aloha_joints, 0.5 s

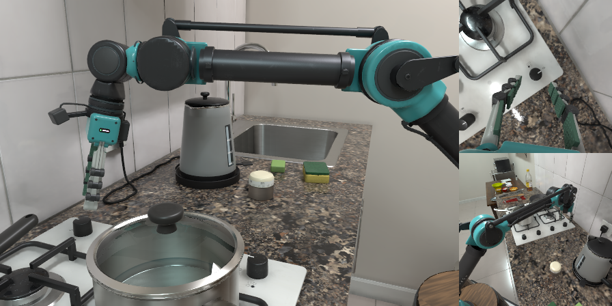R joints -63 49 88 7 77 -27, 591 765 87, 0 25 -97, 100 -2 -1, 61. Camera -140 791 378, 88 -38 -29, -40 -92 1
[-1.096, 0.854, 1.535, 0.117, 1.345, -0.467, 0.52]

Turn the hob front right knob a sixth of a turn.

[-1.097, 0.857, 1.551, 0.117, 1.334, -0.470, 0.52]
